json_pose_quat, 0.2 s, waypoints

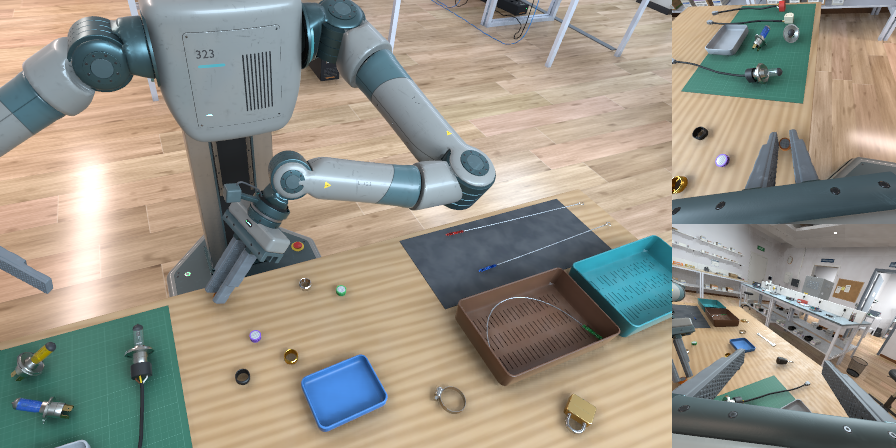R 571 -402 228, 68 71 -22, 73 -67 11, 128. L 461 -140 28, 19 -61 -77, -96 -29 0, 19. Camera 982 -162 706, -64 31 -70, 38 92 6
{"right": {"position": [0.571, -0.402, 0.228], "rotation": [0.214, -0.699, -0.344, -0.589], "gripper": 0.128}, "left": {"position": [0.461, -0.140, 0.028], "rotation": [0.202, 0.756, -0.560, 0.273], "gripper": 0.019}}

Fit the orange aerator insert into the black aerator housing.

{"right": {"rotation": [0.214, -0.699, -0.345, -0.589]}, "left": {"position": [0.483, -0.134, 0.047], "rotation": [0.199, 0.761, -0.553, 0.274], "gripper": 0.015}}
